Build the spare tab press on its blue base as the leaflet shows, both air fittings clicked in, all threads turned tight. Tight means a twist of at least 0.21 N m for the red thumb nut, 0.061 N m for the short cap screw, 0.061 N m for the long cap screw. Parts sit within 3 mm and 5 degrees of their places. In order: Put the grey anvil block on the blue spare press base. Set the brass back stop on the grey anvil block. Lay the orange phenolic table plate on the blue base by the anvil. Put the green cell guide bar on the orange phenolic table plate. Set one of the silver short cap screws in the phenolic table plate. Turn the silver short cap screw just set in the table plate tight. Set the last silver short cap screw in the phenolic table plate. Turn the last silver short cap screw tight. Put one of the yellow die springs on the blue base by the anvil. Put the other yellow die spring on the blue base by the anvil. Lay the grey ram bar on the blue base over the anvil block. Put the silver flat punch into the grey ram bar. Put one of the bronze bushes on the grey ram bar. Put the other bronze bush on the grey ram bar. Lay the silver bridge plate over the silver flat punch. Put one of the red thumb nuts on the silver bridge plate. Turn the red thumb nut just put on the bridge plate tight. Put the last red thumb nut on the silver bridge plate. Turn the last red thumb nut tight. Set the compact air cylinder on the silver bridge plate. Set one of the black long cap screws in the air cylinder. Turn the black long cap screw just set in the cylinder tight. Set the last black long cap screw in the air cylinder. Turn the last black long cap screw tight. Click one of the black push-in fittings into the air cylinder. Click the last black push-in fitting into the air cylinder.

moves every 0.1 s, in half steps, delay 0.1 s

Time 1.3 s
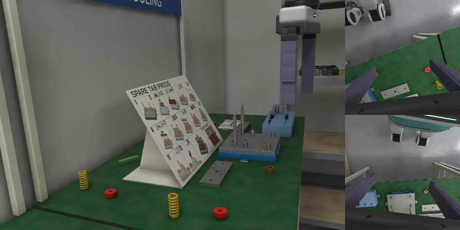C512 R634496466500600500440500420128e687442517 L564529405500600500441500420128e585458333

hold
B504500502
B513500506
B525500512
B537501517
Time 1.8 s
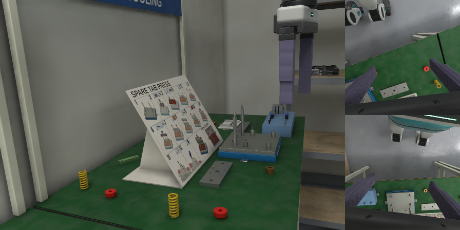C512 R631496467499600500441500419128e685442518 L561528406500600500442500419128e584458334

B548501522
B556501526
B561501528
B563502529
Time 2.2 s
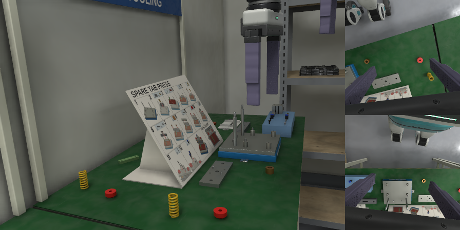C512 R608496476500600500447500415128e662442529 L544528409500600500447500415128e573458339

L500500498 B562502529
B559502528
B554501526
B547501522
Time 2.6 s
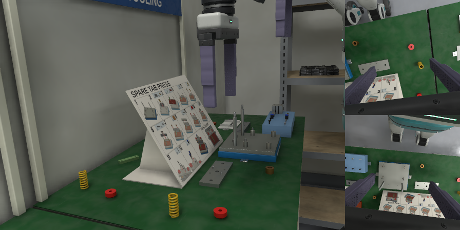C512 R581496484500600500455500411128e629442542 L522529412500600500455500411128e557458344

B537501517
L502500500 B525500512
B512500506
hold
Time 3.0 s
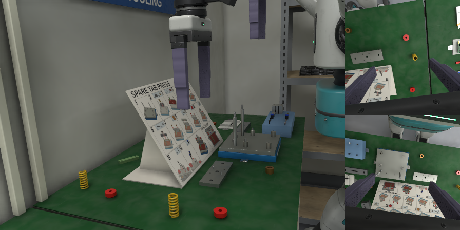C512 R565496487500600500459500409128e608442548 L510529413501600500459500409128e547458347

hold
hold
hold
hold
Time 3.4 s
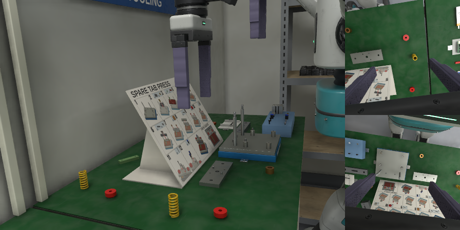C512 R566496487500600500459500409128e607442548 L511529412500600500459500409128e547458347

hold
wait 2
L498500496
L497498490500498500500
L494496485500494502500
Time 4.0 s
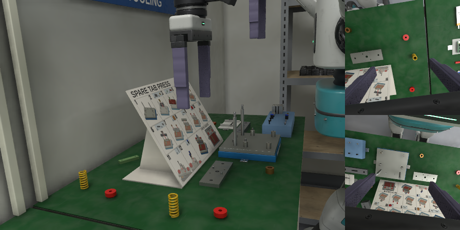C512 R565496487500600500459500409128e607442548 L510529412500600500459500409128e547458347

L493496479500492502500e514500486
L491496473500492502500e518498486
L490496467500490504500e520502481
L490496463500488504500e521508477
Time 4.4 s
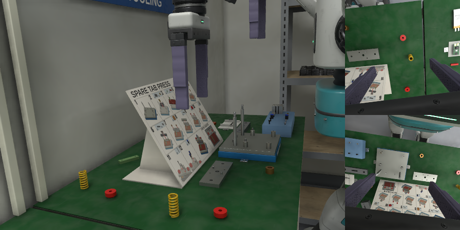C512 R565496487500600500459500409128e607442548 L509528408499600501464500407128e550458344

L491496461502488502500e523510475
L491498457502486502500e525512475
L493500455502486502500e527516473
L495502454504486502500e527520473
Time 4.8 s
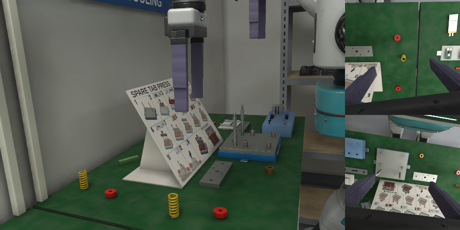C512 R565496487500600500459500409128e607442548 L507527399497600502473501404128e555461338

L497506454504486500500e527524471
L499510458506486499500e525528473
L499514462506488499500e523532473
L502518466506488497500e519536476
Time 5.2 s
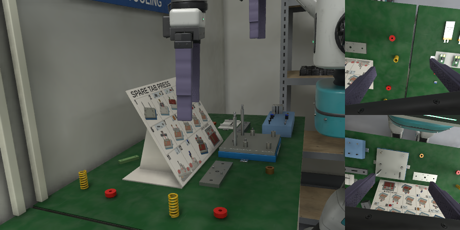C512 R565496487500600500459500409128e607442548 L506528389496600506484506402128e561467331

L503522471508490497500e517538478
L504524481507492495500e512542480
L505526489507494495500e504544485
L505530495507496495500e501548488
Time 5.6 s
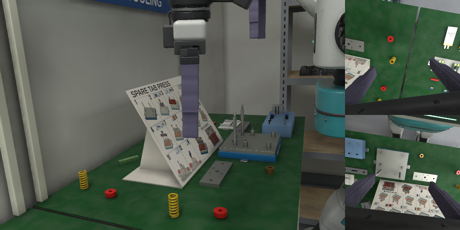C512 R566496487500600500459500409128e607442548 L507533383498599513491512401128e565476326

L504530503507500495500e493548493
L503530512507504495500e488546497
L502528518505506495500e482548500
L501526524505506495500e476544505
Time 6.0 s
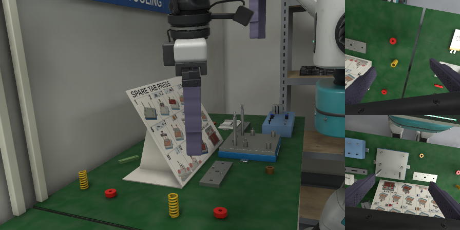C512 R565496487500600500459500409128e607442548 L507539384501598519492519402128e564486324

L499524528503508496500e473536509
L500520532502510498500
L498516534500512498500
Re498500500 L496514535498514498500e466520518
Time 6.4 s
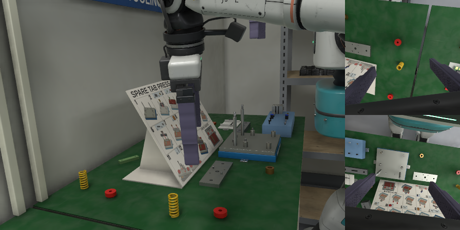C512 R565496487500600500459500409128e607442548 L507545390505598522487522403128e558494326

L494510533496514500500e468508516
L492506533496514502500e466502518
L494504531494514503500e466500520
Re500500502 L495500525492512503500e470496520
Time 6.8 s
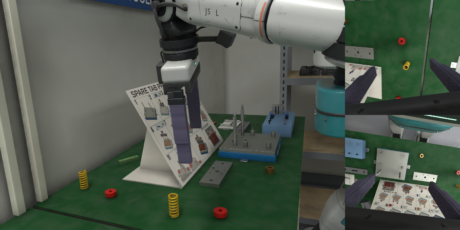C512 R566496487500600500459500409128e607442548 L506547397507598519477520405128e551498331

Re500504500 L492498521493512505500e472490519
L490496517491512505500e474490519
Re500500500 L491494513491510505500e478486519
L491494511491508505500e484482516
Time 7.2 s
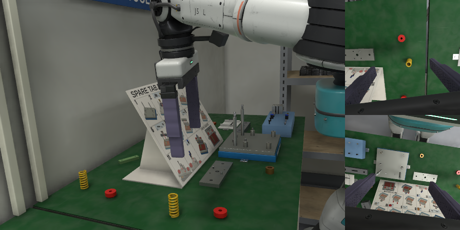C512 R565496487500600500459500409128e607442548 L504546402506599512467513406128e544496335

L491492509493508505500e486484514
L493492507493506505500e486490514
L493492505493506505500e488486514
L494492503495504505500e491484511
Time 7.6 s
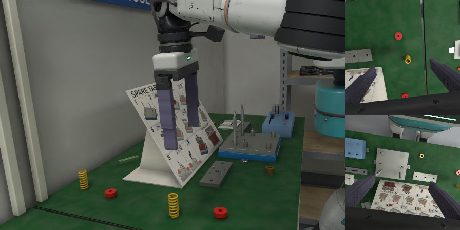C512 R565496487500600500459500409128e607442548 L503545404503600505462505408128e541493339

L494494501494502503500
L496496500496502502500
L496498500498502502500
hold
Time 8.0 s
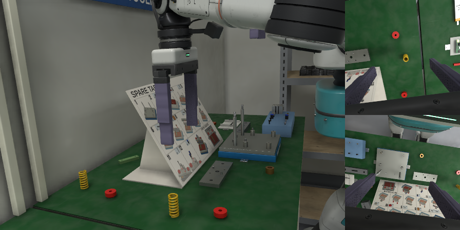C512 R565496487500600500459500409128e607443548 L502544404500600500459501409128e539491340

L500500500
hold
hold
R493504511500510500460
R483506524500522502460
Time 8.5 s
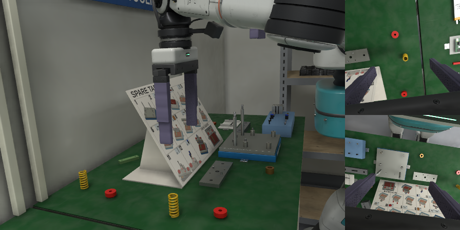C512 R565496487500600500458500409128e607443548 L501543404500600500459500409128e539491341

R469512542498538502460e514502516
R458516555498552504500
R454518566498560504500
R450520570499564506462
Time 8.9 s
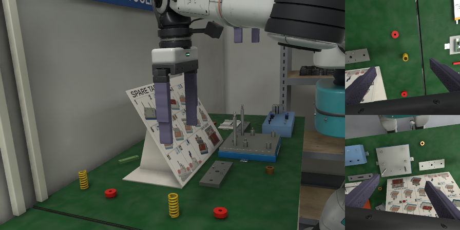C512 R558499497498600499432498427098e609443551 L501543404500600500459500409128e539490340

R448522571499566506500e512508517
R448520571499566506500e509504511
R448518571498564504500e505506509
R448520571497564504500e501510508
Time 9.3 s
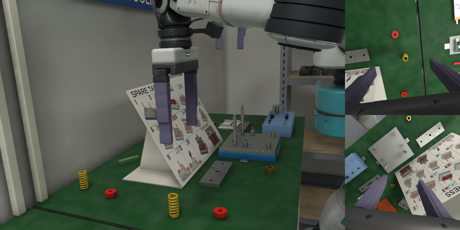C512 R547503512494600500405494469071e612446555 L501543404500600500459500409128e539490340

R448522571497564506500e499510508
R450520568495564507500e497510508
R450518570495564507500
R448520571495564507500
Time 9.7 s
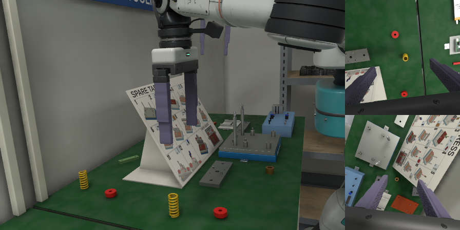C512 R535508528490600499402491518071e611448557 L501543404500600500459500409128e539490340

R448520571495564505500
R448520571495564507500
R448520569495564507500
R450520568493564507500e475512493
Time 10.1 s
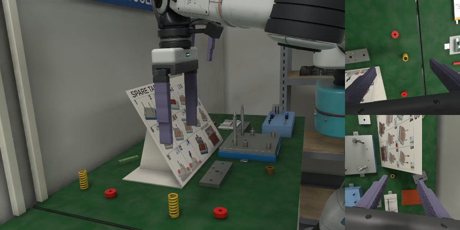C512 R524512544487599500423489563071e607451558 L501543404500600500459500409128e539490340

R448520571491564507500
R448520571491564505500
R448520569491564507500
R450526566491562507500e459542495
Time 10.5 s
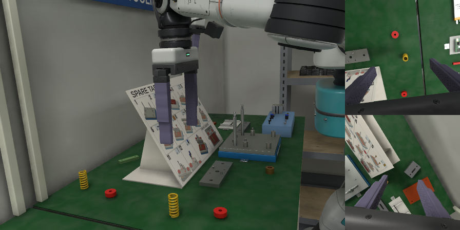C512 R513517559483599500463494593071e600456556 L501543404500600500459500409128e539490340

R455540562493556507500
R460560553493548505500
R470578538495534505500
R483592522498520502500
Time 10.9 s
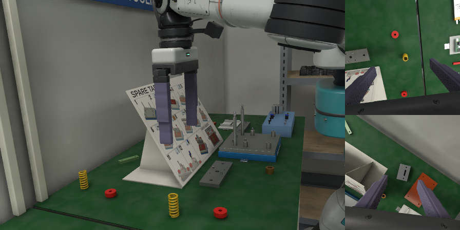C512 R503527571480598501502500600071e591466554 L501543404500600500459500409128e539491340

R493592511500510502500
R497590504
R500588502
R500586500e500542516
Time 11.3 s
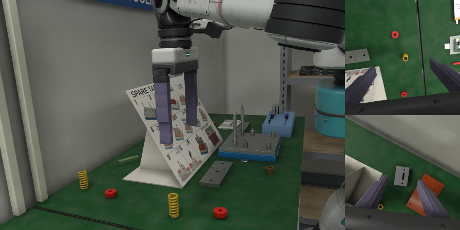C512 R502548574479598502509500600071e589475557 L501543404500600500459500409128e539491340

R500586498
R500586498
R500582500
R500576500
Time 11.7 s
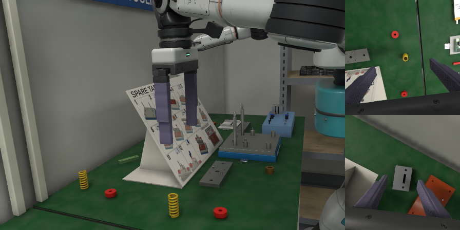C512 R502567574479598502509500600071e589484560 L501543404500600500459500409128e539490340

R500558500
R500536500
R498516500
hold
